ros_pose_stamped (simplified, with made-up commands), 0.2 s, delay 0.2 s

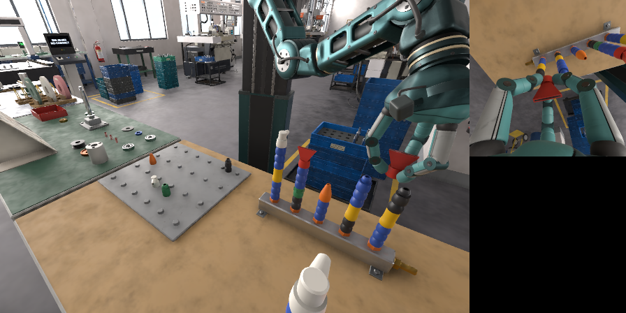R 433 420 236, 1 0 -100, -86 -50 0, 18, tips 0 -18 152, 15 9 152, -15 9 152. Base. Camera 815 308 438, -76 -38 -52, -45 89 -1
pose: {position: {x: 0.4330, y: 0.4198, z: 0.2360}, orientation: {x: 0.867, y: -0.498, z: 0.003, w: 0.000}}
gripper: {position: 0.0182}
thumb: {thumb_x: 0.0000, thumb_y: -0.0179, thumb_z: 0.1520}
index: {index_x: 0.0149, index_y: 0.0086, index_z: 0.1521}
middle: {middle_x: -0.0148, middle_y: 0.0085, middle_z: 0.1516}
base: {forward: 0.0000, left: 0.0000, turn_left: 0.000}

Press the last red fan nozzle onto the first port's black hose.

pose: {position: {x: 0.4252, y: 0.4478, z: 0.2292}, orientation: {x: 0.885, y: -0.466, z: -0.001, w: 0.000}}
gripper: {position: 0.0030}
thumb: {thumb_x: 0.0000, thumb_y: 0.0081, thumb_z: 0.1360}
index: {index_x: -0.0151, index_y: -0.0114, index_z: 0.1281}
middle: {middle_x: 0.0142, middle_y: -0.0085, middle_z: 0.1296}
